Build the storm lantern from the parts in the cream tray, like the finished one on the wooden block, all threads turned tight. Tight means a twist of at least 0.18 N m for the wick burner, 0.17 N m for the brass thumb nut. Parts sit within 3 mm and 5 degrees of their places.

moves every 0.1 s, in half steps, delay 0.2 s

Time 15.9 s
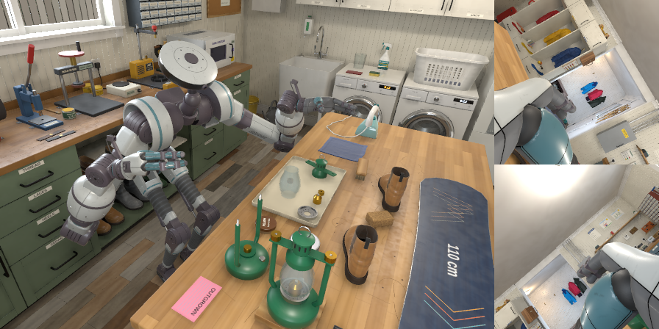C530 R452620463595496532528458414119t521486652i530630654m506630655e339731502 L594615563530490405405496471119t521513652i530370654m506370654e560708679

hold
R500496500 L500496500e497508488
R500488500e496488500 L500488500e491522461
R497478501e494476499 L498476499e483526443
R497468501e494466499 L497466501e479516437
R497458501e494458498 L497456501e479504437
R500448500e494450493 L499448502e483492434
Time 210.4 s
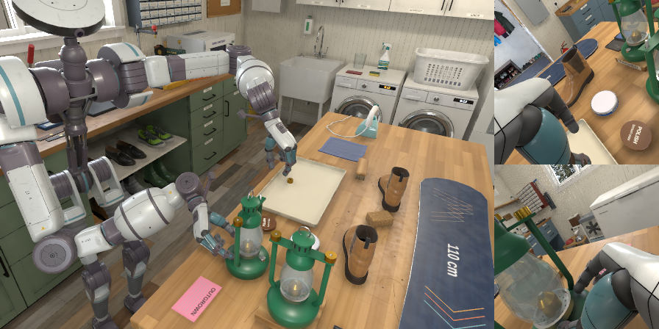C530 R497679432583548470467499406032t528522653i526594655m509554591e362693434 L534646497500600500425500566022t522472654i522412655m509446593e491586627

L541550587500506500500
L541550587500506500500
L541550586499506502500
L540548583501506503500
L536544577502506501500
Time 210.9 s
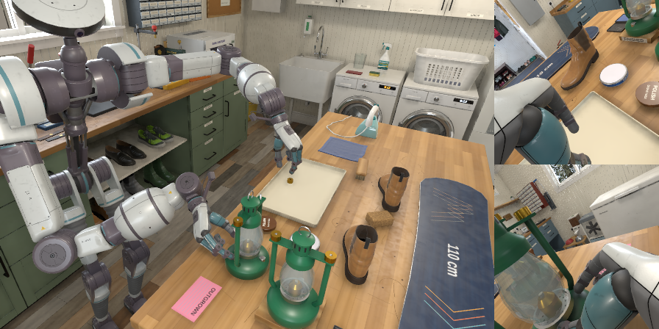C530 R497679432583548470467499406032t528522653i526594655m509554591e362693434 L544658521500600500429500571022t522472654i522412655m509446593e479590643

L532538566500504500500
L526532555500502500500
L523526543500502500500
L518520529
L513514516e492506503
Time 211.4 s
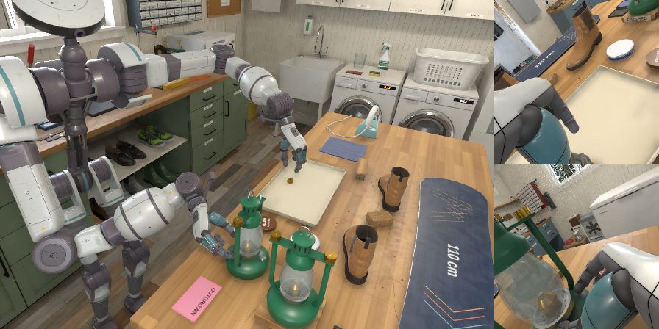C530 R497679432583548470467499406032t528522653i526594655m509554591e362693434 L552668541500600500432500574022t522472654i522412655m509446593e471591651

Le496506500
hold
hold
hold
hold
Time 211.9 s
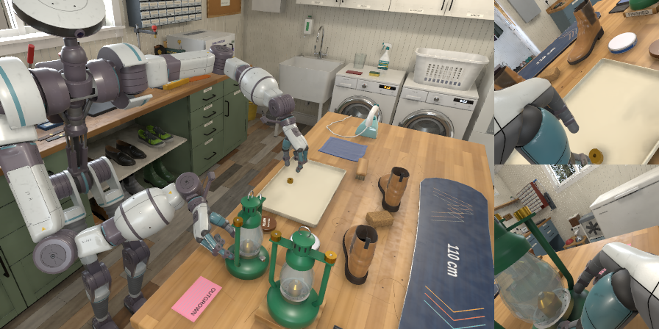C530 R497679432583548470467499406032t528522653i526594655m509554591e362693434 L554671545500600500433500574022t522472654i522412655m509446593e469592652

L503522497t499497500i500502500
L503542497
L503554499t500498500
L504552500
L504548500
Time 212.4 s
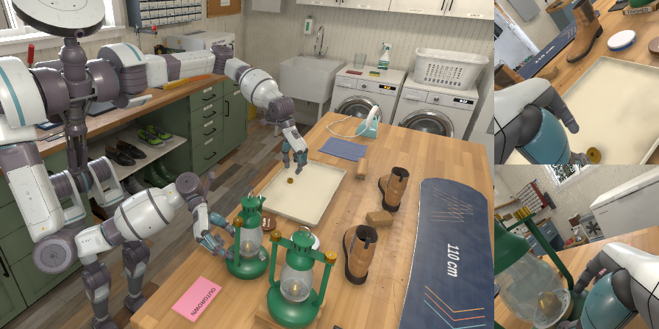C530 R497679432583548470467499406032t528522653i526594655m509554591e362693434 L554675545500600500433500574020t521470654i522414655m509446593e470592651

L503544497
L503534497
L503526499
L503514499
hold
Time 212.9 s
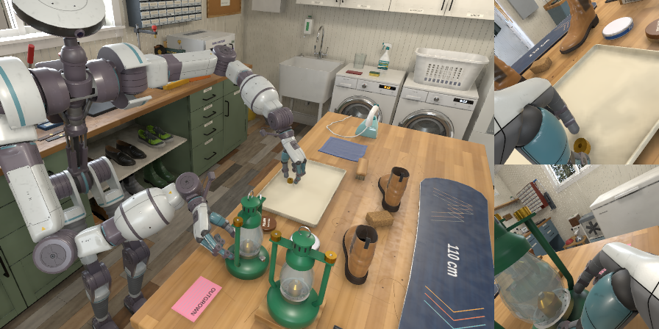C530 R497679432583548470467499406032t528522653i526594655m509554591e362693434 L554686545500600500433500574019t521469654i522414655m509446593e472593649

hold
hold
Lt500496500i501505500
Lt500494500i501507500
hold
Lt500494500i501508500
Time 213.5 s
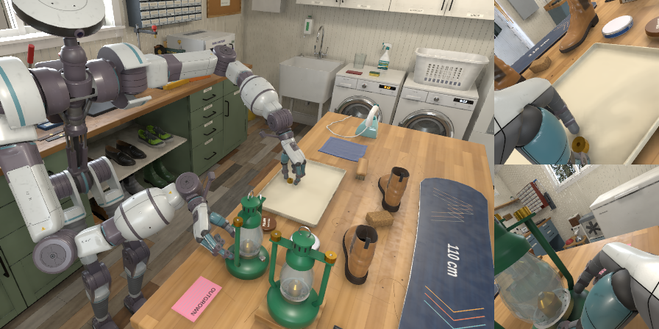C530 R497679432583548470467499406032t528522653i526594655m509554591e362693434 L554687545500600500433501574018t521469654i522415655m509446593e472593649

Lt500495500i501507500
Lt500498499i501508499
Lt500495498i501507498m500500499
Lt501489497i502511496m500500496
Lt501483495i502514495
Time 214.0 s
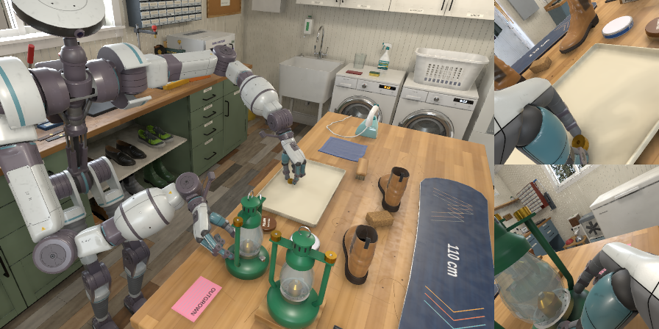C530 R497679432583548470467499406032t528522653i526594655m509554591e362693434 L554687545501600500433501574009t521463654i523422656m509446593e472593649

Lm500500496
Lt502485496i502514496m500500496
Lm500500496
Lm500500496
hold
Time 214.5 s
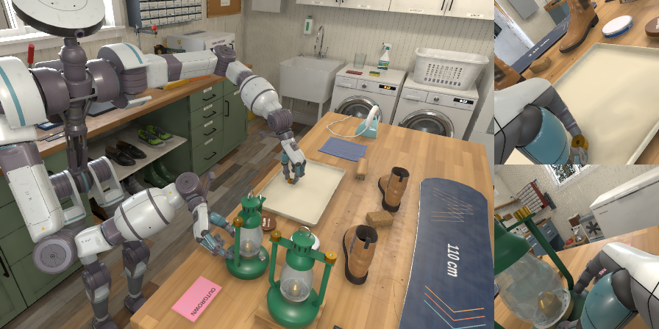C530 R497679432583548470467499406032t528522653i526594655m509554591e362693434 L554687545500600500433500574007t521462653i523423655m509445588e472593649

Lm500500496
L502490494
L499460487m500500496
L493434466502498501500
L482426440502496501500m500499498
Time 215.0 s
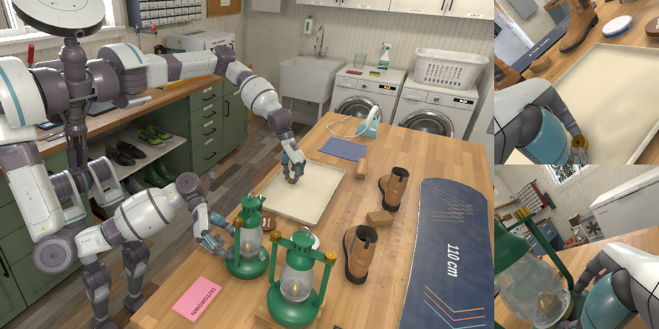C530 R497679432583548470467499406032t528522653i526594655m509554591e362693434 L554686545500600500433500574007t521462653i524423655m509445582e472593649

L476430420500494500500
L472438409500492500500
L469444406502492501500
L470446404502490501500
L470448404500490500500e548486449
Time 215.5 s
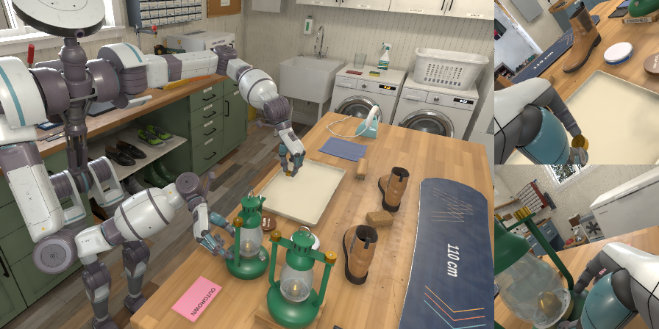C530 R497679432583548470467499406032t528522653i526594655m509554591e362693434 L548668530500600500430500571008t521462653i524423655m509444579e475592646

L470448404500490500500e549480443
L469444401500490500500
L467446401501490503500
L470450404501488503500
L470448404500488500500
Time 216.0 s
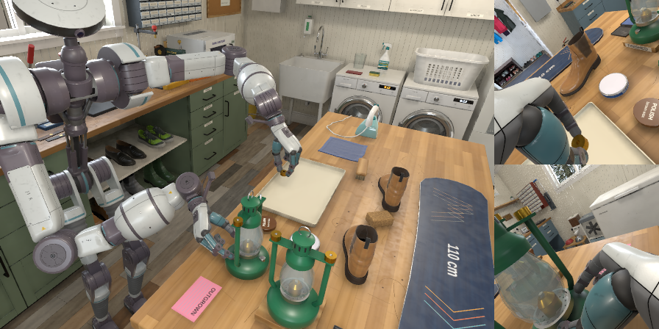C530 R497679432583548470466499406032t528522653i526595655m509554591e362693434 L539653505501600500424500565008t521462653i524423655m509444579e487588632

L468448403500490500500e546468413
L468448403500490500500
L470446404500490500500
L469452406502490501500
L470448404501490498500e532464401
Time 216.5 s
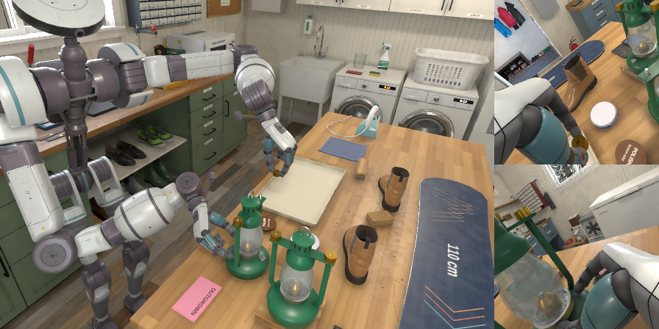C530 R497679432583548470466499406032t528522653i526594655m509554591e362692434 L531640483500600500418500557008t521462653i524423655m509444579e500581611

L470450404501492498500t503485496e527460398
L471456407500494500500e520460399
L473464412500494500500
L478482425500494500500
L484510445
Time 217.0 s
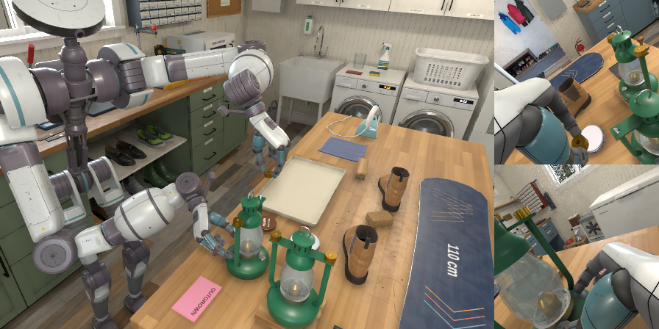C530 R497679432583548470466499406032t528522653i526594655m509554591e363693434 L522626459500600500413500550008t521462653i524423655m509444579e508572585

L493528466
L500530485
L504524495
L504514500
hold
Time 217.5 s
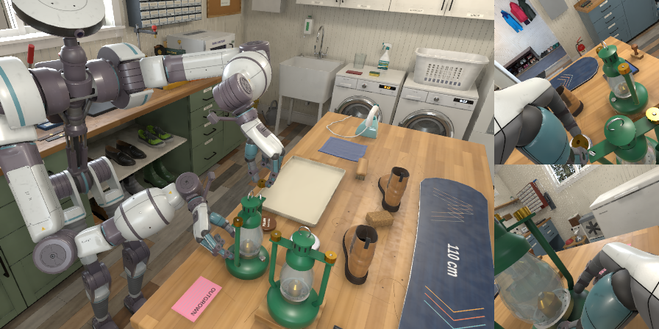C530 R497679432583548470466499406032t528522653i526594655m509554591e362693434 L516626444500600500412500547008t522462653i523423655m509444579e510571571

hold
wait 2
L504506500
L504508502
L504512500
L503514497
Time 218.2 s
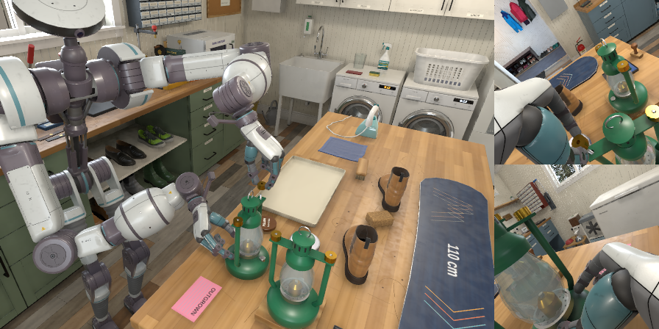C530 R497679432583548470467499406032t528522653i526594655m509554591e362693434 L516627445500600500412500547008t522462653i523423655m509444579e510572572

L503516497
L503516497
L505516498
L503514497
L503514497e500498500
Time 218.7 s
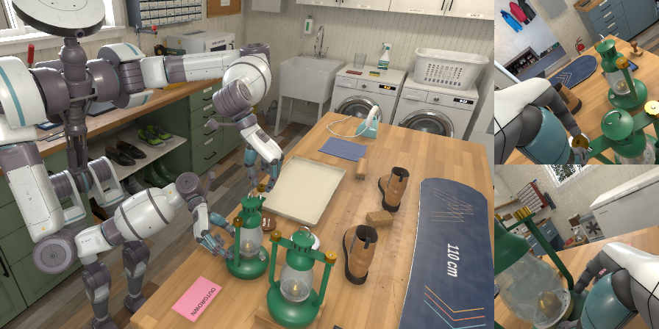C530 R497679432583548470467499406032t528522653i526594655m509554591e362693434 L516629445500600500412500547008t522462653i523423655m509444579e510573572

L503514497
L504512495
L503510497
L505510498
L505512498
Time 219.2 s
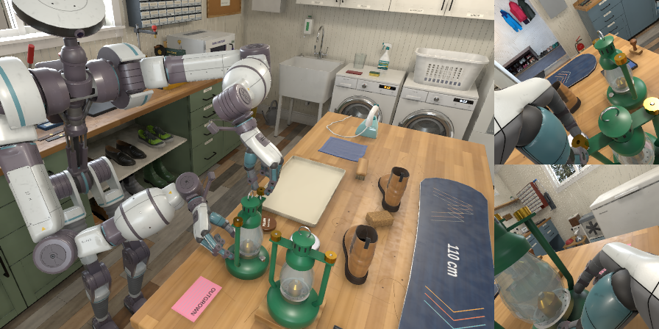C530 R497679432583548470467499406032t528522653i526594655m509554591e363693434 L516632445500600500412500547008t522462653i523423655m509444579e510574572

L503514497
L503512497
L503510497
L505510498
L505510498
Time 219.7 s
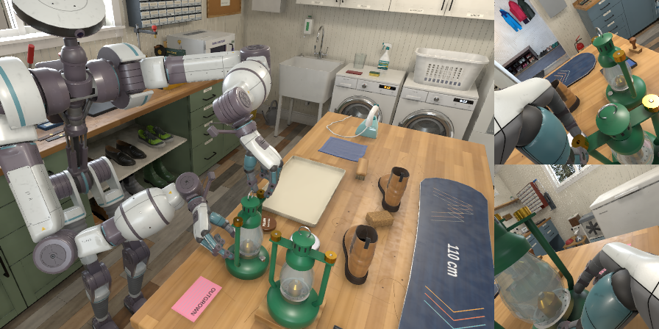C530 R497679432583548470467499406032t528522653i526594655m509554591e363693434 L516635445500600500412500547008t522462653i523423655m509444579e510575572

hold
L503504497
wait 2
Lt501495499i501504499m500500502
Lt500504500i500496500m500500503
Lt500505500i500495500m500500503
Lm500500503
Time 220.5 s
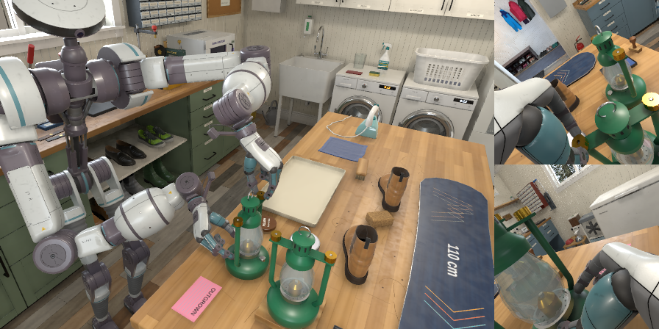C530 R497679432583548470467499406032t528522653i526594655m509554591e363693434 L516636445500600500412500547008t522462653i524423655m509444579e510575572

Lm500500503
hold
Lt500499500i500502500m500500502
Lt500495499i500506499m500500502
Lt501489498i501511498
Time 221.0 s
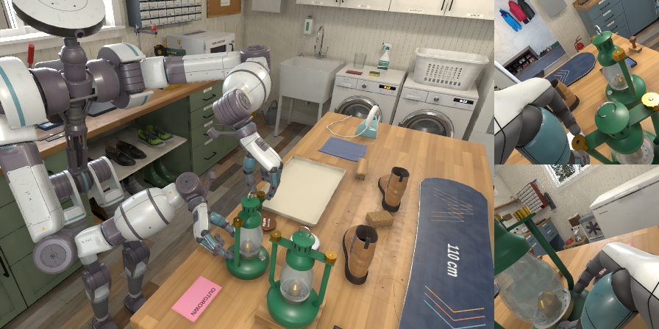C530 R497679432583548470467499406032t528522653i526594655m509554591e363693434 L516636445500600500412500547015t522467653i524418655m509444584e510575572

Lt501486498i501513498
Lt498488498i502513497m500500501
Lt498488498i503512497
Lt497488497i504512496
Lt497487497i505513496
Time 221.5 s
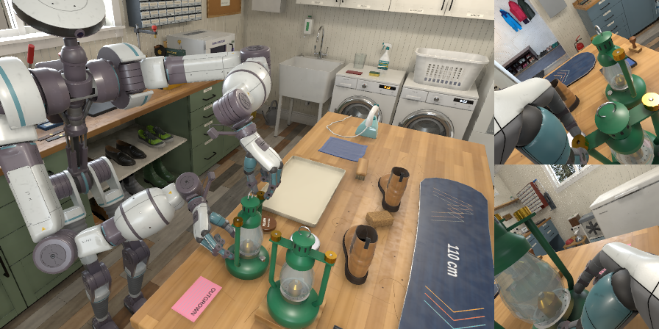C530 R497679432583548470467499406032t528522653i526594655m509554591e363693434 L516636445500600500412500547008t522462653i523423655m509445586e510575572

Lt496486497i505513496
Lt497485498i505514497m500500501
Lt498484498i504515497
Lt499484498i502515497
Li500515496
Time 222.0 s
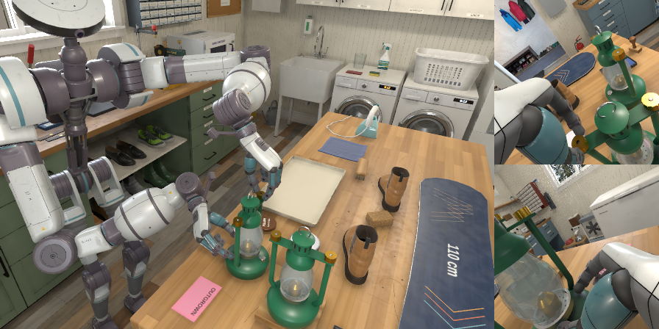C530 R497679432583548470467499406032t528522653i526594655m509554591e363693434 L516636445500600500412500547005t514460653i531424655m509445587e510575572

Lt496497499i502503499
Lt496501500i504500500
Lt496502500i503498499
Lt501505500i500495500
Lt508508500i492492500
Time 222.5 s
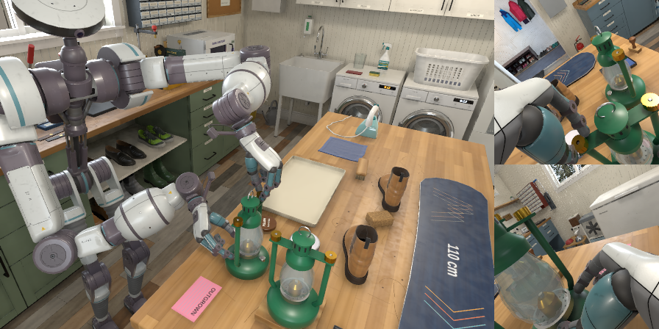C530 R497679432583548470467499406032t528522653i526594655m509554591e363693434 L516636445500600500412500547000t505456653i539429655m509445587e510575572

Lt514509500i486491500
Lt515507500i486494500
Lt510501499i491500499
Lt506493499i497508499
Lt503487498i500513498
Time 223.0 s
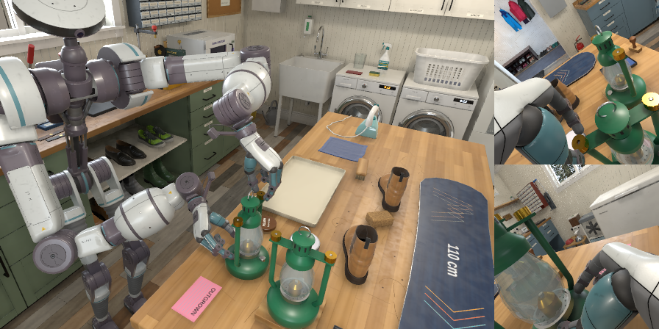C530 R497679432583548470467499406032t528522653i526594655m509554591e363693434 L516636445500600500412500547013t517465653i528419655m509445587e510575572

Lt499487498i501513498
Li502512497
Lt498488497i503513496
Lt497487497i504513496
Lt496486497i505513496
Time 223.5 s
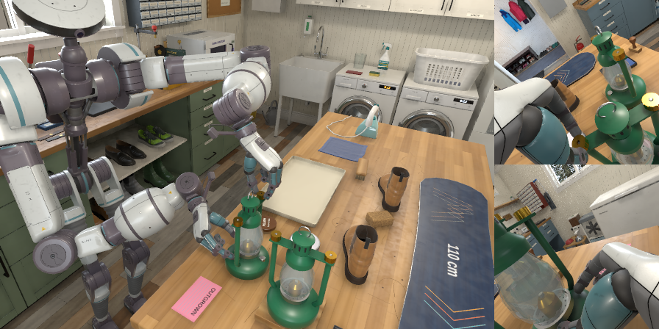C530 R497679432583548470467499406032t528522653i526594655m509554591e363693434 L516636445500600500412500547008t521462653i524423656m509445587e510575572

Lt496485498i505514497
Lt497484498i505515497
Lt498484498i503515497
Lt500484498i501515496
Lt497497500i503504499
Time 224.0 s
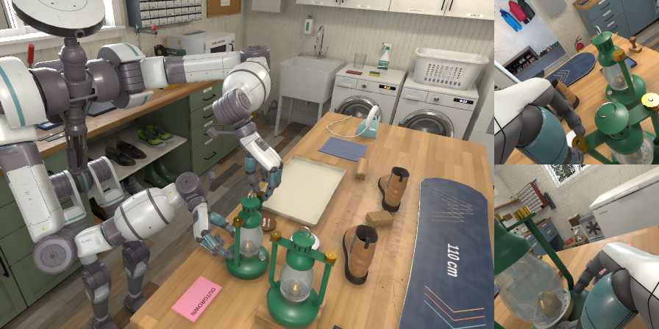C530 R497679432583548470467499406032t528522653i526594655m509554591e363693434 L516635445500600500412500547004t512459654i532425656m509445587e510575572

Lt497500500i504501499
Lt496502500i504499500
Lt499504500i501497500
Lt505507500i495493500
Lt512509500i488491500
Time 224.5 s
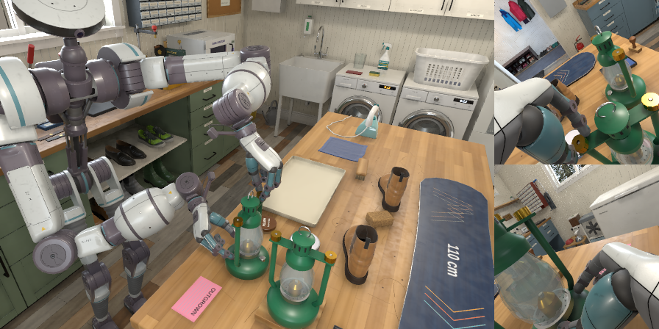C530 R497679432583548470467499406032t528522653i526594655m509554591e363693434 L516636445500600500412500547000t505456653i539429655m509445587e510575572

Lt516508500i486492500
Lt512503499i489497499
Lt507496499i495505499
Lt503489498i499512498
Lt502487498i501514498
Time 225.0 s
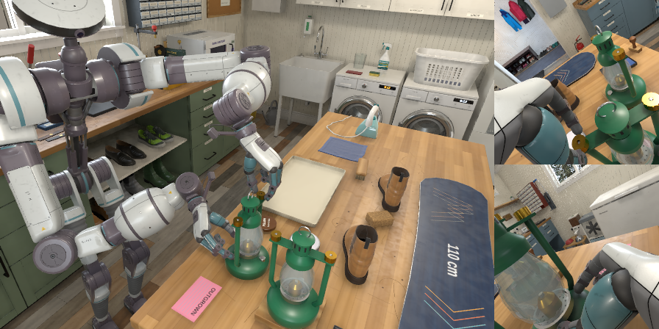C530 R497679432583548470467499406032t528522653i526594655m509554591e363693434 L516636445500600500412500547013t518465654i527419655m509445587e510575572

Lt499488497
Lt498488497i502513496
Lt498487497i504513496
Lt497487497i505513496
Lt496485497i506514496
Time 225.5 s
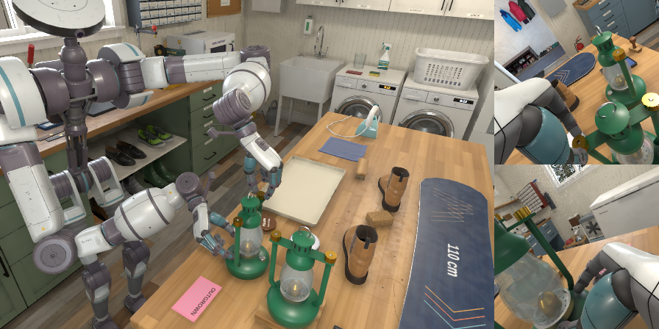C530 R497679432583548470467499406032t528522653i526594655m509554591e362693434 L516636445500600500412500547008t520462653i524423656m509445587e510575572

Lt497484498i505515497
Lt498484498i503515496
Lt500485498i501515496
Lt502486498
Lt497498500i503502500
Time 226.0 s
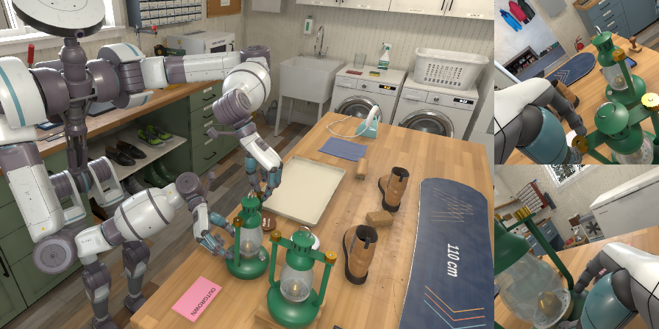C530 R497679432583548470467499406032t528522653i526594655m509554591e363693434 L516636445500600500412500547002t510458653i534427656m509445587e510575572

Lt496501500i505499500
Lt497503500i504498500
L505506498t502506500i499495500
Lt509509500i491492500
Lt515509500i486492500
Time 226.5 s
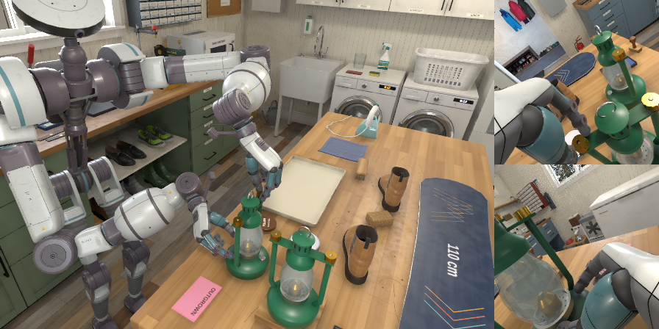C530 R497679432583548470467499406032t528522653i526594655m509554591e363693434 L516636445500600500412500547000t504456653i541428655m509445587e510575572

Lt514505500i487495500
Lt509499499i492502499
Lt504491498i497509498
Lt502487497i500513497
Lt499488498i501513497
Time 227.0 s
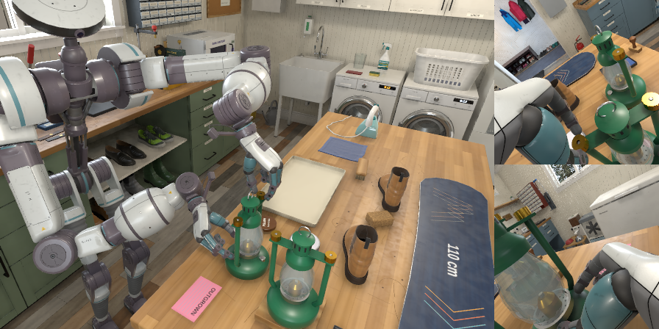C530 R497679432583548470467499406032t528522653i526594655m509554591e363693434 L516636445500600500412500547012t521465653i525420655m509445587e510575572

Li502513497
Lt498488498i504513497
Lt497487498i505513497
Lt496486497i505514496
Lt497485497i505514496
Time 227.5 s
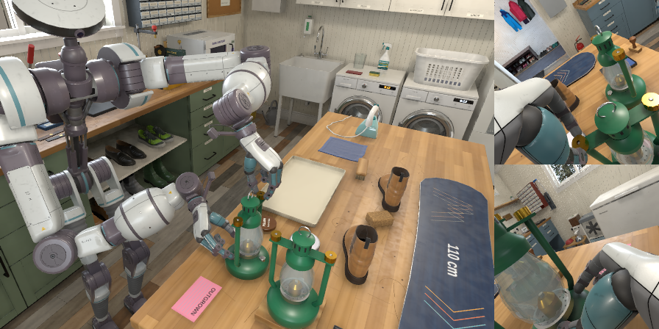C530 R497679432583548470467499406032t528522653i526594655m509554591e363693434 L516636445500600500412500547008t519462653i526423655m509445587e510575572

Lt498485497i504515496
Lt500485498i503515496
Lt501485499i500514497
Lt497497500i502503500
Lt496500500i504500500
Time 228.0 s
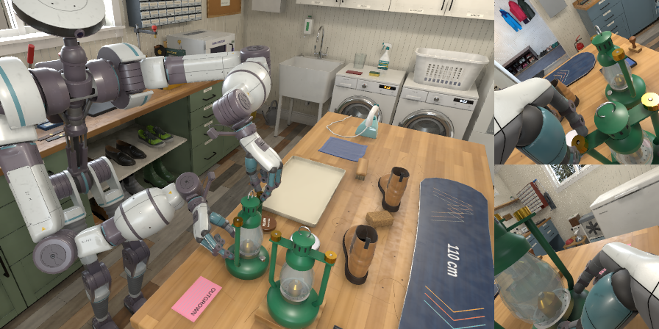C530 R497679432583548470467499406032t528522653i526594655m509554591e363693434 L516636445500600500412500547000t509457653i536428655m509445587e510575572

Lt496502500i504499500
Lt499504500i500496500
Lt507508500i494492500
Lt513509500i487491500
Lt516508500i486493500
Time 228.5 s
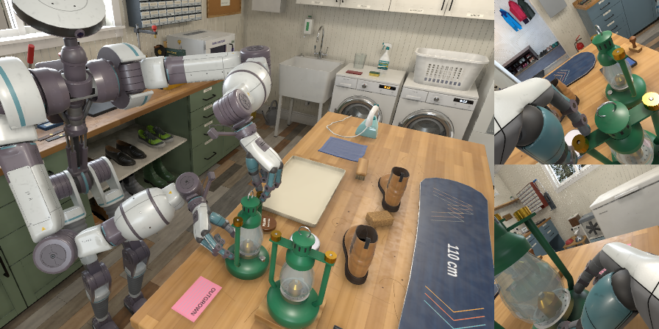C530 R497679432583548470467499406032t528522653i526594655m509554591e363693434 L516636445500600500412500547002t504458653i540427656m509445587e510575572

Lt511502499i490499499
Lt506494499i495507499
Lt502488498i499512498
Lt502487498i501513498
Lt499488498i503513497
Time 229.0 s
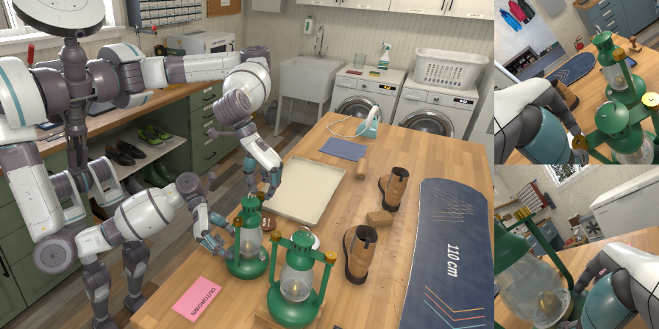C530 R497679432583548470467499406032t528522653i526594655m509554591e363693434 L516636445500600500412500547011t521464653i524421655m509445587e510575572

Lt498488497
Lt497487497i504513496
Lt497486497i505513496
Lt497485497i505514496
Lt498485497i505514496
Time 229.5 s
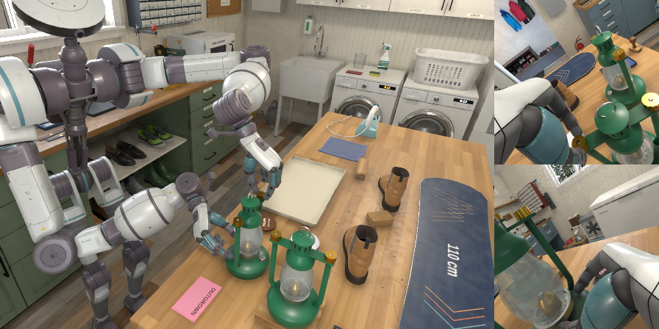C530 R497679432583548470467499406032t528522653i526594655m509554591e362693434 L516636445500600500412500547007t518462653i526423656m509445587e510575572

Lt499484498i503515496
Lt500485498i501515496
hold
Lt496499500i503501500
Lt495502500i504499500
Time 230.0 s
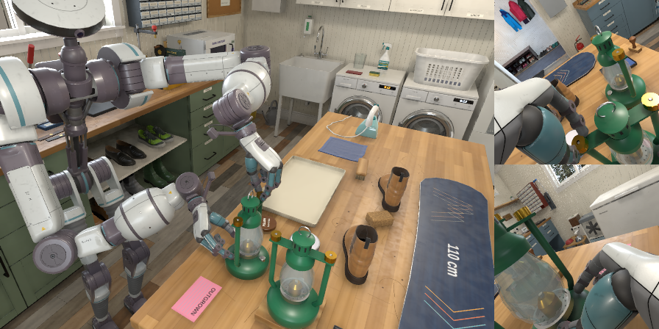C530 R497679432583548470467499406032t528522653i526594655m509554591e363693434 L516636445500600500412500547000t508456653i537429655m509445587e510575572

Lt497503500i503497500
L505506498t503506500i497494500
Lt511509500i490492500
Lt516509500i486492500
Lt514505500i488496500
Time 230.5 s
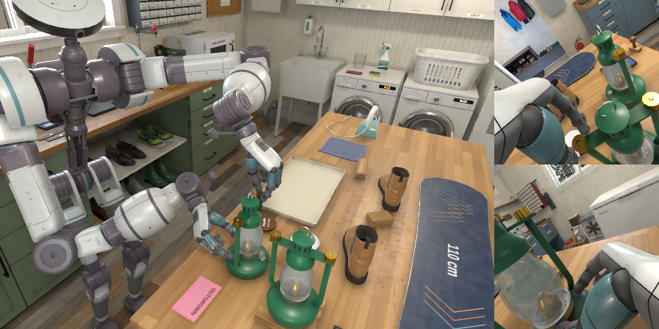C530 R497679432583548470467499406032t528522653i526594655m509554591e363693434 L516636445500600500412500547004t506459653i538425655m509445587e510576572

Lt508497499i493503499
Lt504490498i498510498
Lt502486497i501514497
Lt499488498
Lt498488498i503512497
